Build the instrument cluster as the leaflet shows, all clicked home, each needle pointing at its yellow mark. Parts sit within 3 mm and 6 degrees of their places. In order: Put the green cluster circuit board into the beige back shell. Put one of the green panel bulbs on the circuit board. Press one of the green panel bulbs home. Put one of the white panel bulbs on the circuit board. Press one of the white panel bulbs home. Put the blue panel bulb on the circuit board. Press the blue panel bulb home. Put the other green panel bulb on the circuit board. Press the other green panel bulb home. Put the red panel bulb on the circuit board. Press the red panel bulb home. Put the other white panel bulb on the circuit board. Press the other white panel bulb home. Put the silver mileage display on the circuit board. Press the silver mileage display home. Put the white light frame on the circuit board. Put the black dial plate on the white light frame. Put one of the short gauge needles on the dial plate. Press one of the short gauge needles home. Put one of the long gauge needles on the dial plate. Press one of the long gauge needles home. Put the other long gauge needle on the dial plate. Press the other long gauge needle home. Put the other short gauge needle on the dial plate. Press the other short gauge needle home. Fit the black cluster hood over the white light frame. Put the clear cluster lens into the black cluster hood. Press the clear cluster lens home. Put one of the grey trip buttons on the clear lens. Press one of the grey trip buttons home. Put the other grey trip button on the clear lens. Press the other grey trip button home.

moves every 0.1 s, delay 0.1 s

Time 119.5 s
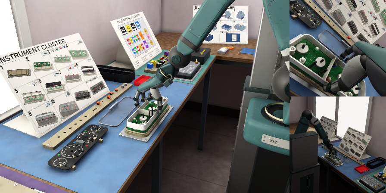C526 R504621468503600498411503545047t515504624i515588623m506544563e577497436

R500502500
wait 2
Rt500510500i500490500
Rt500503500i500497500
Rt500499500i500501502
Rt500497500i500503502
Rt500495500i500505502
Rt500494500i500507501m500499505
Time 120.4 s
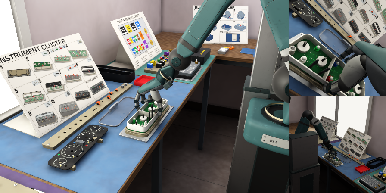C526 R504622468503600498411503545051t515501624i515590625m506544563e576498436

Rt500496500i500505500m500499507
Rt500499500m500499508
R500498500m500500506
R500491500
R500484500m500501502
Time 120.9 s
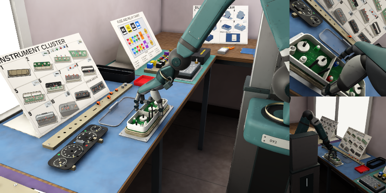C526 R504622468503600498411503545057t515497624i515596625m506543572e577497436

R500482500
R500485500m500500501
R500492500500500500500
hold
R500500500
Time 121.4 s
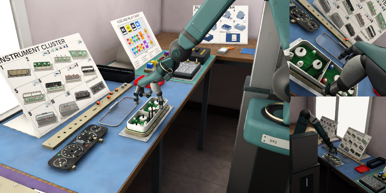C526 R504615468502600498411503545057t515498624i515596625m506543574e582495433

hold
R500499500t500506500i500493499
R496493501t501510496i500487489
R489487502500499501500t500513488i500486486
R476486503501498501500t501513483i501488484
R464489504501497502500t501510486i501492491
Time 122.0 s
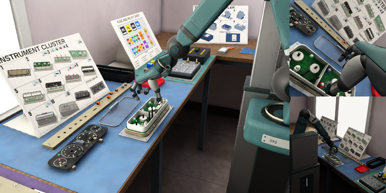C526 R499611469502600499410502544035t516512615i515580612m506543574e582495433

R455494506501497502500t501505492i501497496
R452499506501497502500t500503497i500498499
R453507505501497503500i500498499
R457515505501497503500t500502500i501495499m500500499
R468523503501498502500t500501500i500499500m499500500
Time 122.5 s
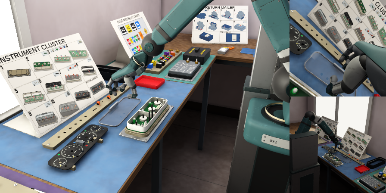C526 R475612472498600501408498539026t516518607i516574607m506543574e566503438

R480527502501499502500t500501500
R491524501m500500501
R498517500
R500509499
hold
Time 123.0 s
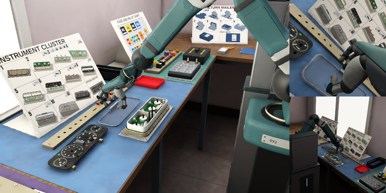C526 R470622473497600501407497538025t516519607i516574607m506543574e558509441

hold
hold
B504500500
B514500500
B527500500
B541500500
